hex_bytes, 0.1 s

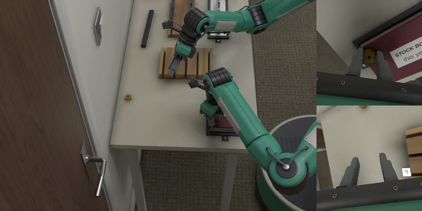R -11 1228 1160, -45 83 -32, 7 39 92, 38. L 134 1290 967, 0 100 0, 71 0 71, 24. Base. Camera 1345, -4 78 63, 100 5 0

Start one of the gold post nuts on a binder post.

8D87C48CE78B83977CA6A80280580180780BA7BDF1800800800
